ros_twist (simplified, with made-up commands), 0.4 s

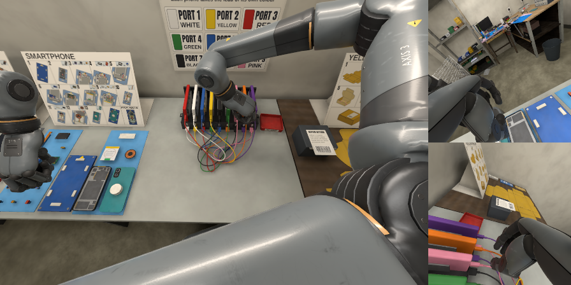R 478 -240 140, 19 -11 -98, -62 -78 -4, 15, tips 17 31 124, 25 63 124, 6 63 125, -13 40 67. L 407 360 176, 2 9 -100, 98 -22 0, 8, tips 18 -29 108, 25 -63 109, 6 -44 75, -13 -40 66. Base. Head -17 56. Camera 118 -21 578, 53 -17 -83, -30 -95 0

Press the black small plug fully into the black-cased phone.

right_twist: {linear: {x: -0.123, y: -0.130, z: 0.022}, angular: {x: 0.09, y: 0.05, z: -0.90}}
right_gripper: {position: 0.016}
right_thumb: {thumb_x: 0.000, thumb_y: 0.000, thumb_z: 0.000}
right_index: {index_x: 0.000, index_y: 0.000, index_z: 0.000}
right_middle: {middle_x: 0.000, middle_y: 0.000, middle_z: 0.000}
right_ring: {ring_x: 0.000, ring_y: 0.000, ring_z: 0.000}
left_twist: {linear: {x: 0.000, y: 0.000, z: 0.000}, angular: {x: 0.00, y: 0.00, z: 0.00}}
left_gripper: {position: 0.008}
left_thumb: {thumb_x: 0.000, thumb_y: 0.000, thumb_z: 0.000}
left_index: {index_x: 0.000, index_y: 0.000, index_z: 0.000}
left_middle: {middle_x: 0.000, middle_y: 0.000, middle_z: 0.000}
left_ring: {ring_x: 0.000, ring_y: 0.000, ring_z: 0.000}
cmd_vel: {linear: {x: 0.000, y: 0.000}, angular: {z: 0.000}}
head: {pan: 0.00, tilt: 0.00}
